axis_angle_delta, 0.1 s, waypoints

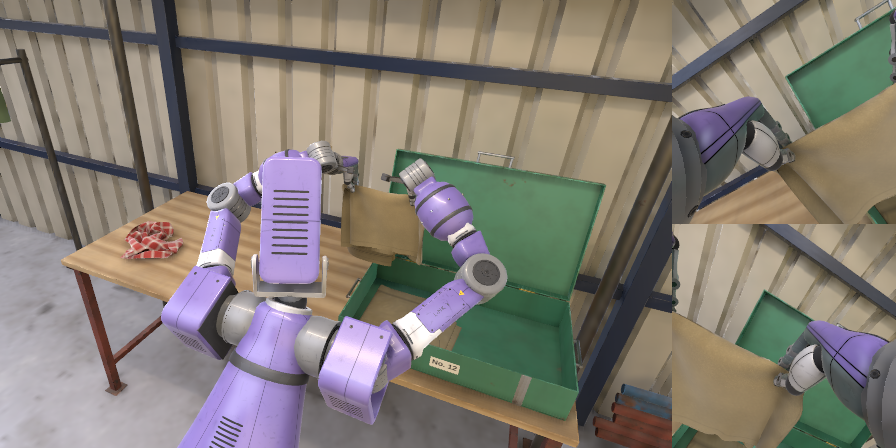R 649 -126 412, 37 10 -92, 93 0 38, 2, tips 15 33 124, 21 50 126, 3 50 126, -13 48 122. L 649 70 412, 37 -10 -92, -93 0 -37, 2, tips 16 -33 124, 21 -50 126, 3 -50 126, -13 -49 122. Base. Camera -498 -365 947, 81 34 -48, 41 -91 4

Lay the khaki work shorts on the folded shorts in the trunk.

right position: 0.5 -4.8 -0.2; rotation: 0.20 0.68 0.71 2.2; gripper: 0.0; thumb: 0.6 4.2 -2.2; index: -0.4 -2.7 -1.5; middle: 0.2 -1.4 -0.8; ring: 0.0 0.0 0.0
left position: 0.7 -4.8 -0.2; rotation: 0.01 0.74 0.67 3.2; gripper: 0.0; thumb: 0.5 -4.3 -2.3; index: -0.4 2.6 -1.4; middle: 0.2 1.4 -0.8; ring: 0.0 0.1 -0.1
base: 0.0 0.0 0.0
